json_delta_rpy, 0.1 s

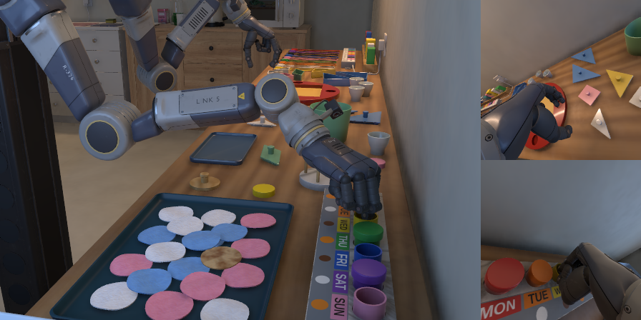R 679 -270 32, 25 -17 -96, 79 -54 30, 0, tips 21 44 80, 17 48 125, 6 44 74, -10 40 66, -22 39 60. L 380 480 142, 0 0 -100, -94 -35 0, 49, tips 15 -15 124, 24 -79 125, 6 -79 125, -10 -40 66, -21 -39 60. Base. Camera 650 -976 384, -21 91 -35, 98 22 -1

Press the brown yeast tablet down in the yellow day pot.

{"right": {"position": {"x": -0.3, "y": -0.2, "z": 5.4}}}
